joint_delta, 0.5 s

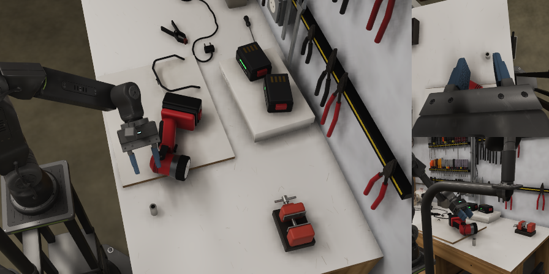R joints -15 0 135 -55 70 -46, 313 -91 155, 6 -78 -63, -100 -6 -2, 44. Camera 291 -724 1187, 15 54 -83, 97 -26 0

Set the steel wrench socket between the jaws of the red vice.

R585579504491452560500
